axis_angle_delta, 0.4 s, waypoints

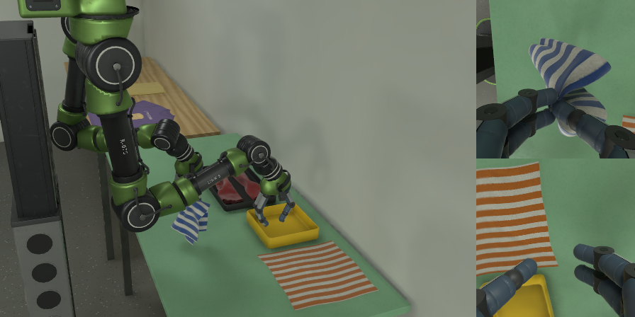R 520 -173 227, 0 0 -100, -100 6 0, 36, tips 0 -27 146, 12 26 147, -12 26 147. L 333 76 197, 0 0 -100, 100 1 0, 0, tips 0 5 143, 12 -7 145, -12 -7 145. Base. Camera -27 -1323 1014, 32 85 -43, 94 -34 3

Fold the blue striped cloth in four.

right position: 0.0 0.0 0.0; gripper: 3.6; thumb: 0.0 0.0 0.0; index: 0.0 -0.1 0.0; middle: 0.0 0.0 0.0
left position: 0.0 0.0 0.0; thumb: 0.0 -1.0 -0.4; index: 0.0 0.8 -0.3; middle: 0.0 0.8 -0.4
base: 0.0 0.0 0.0
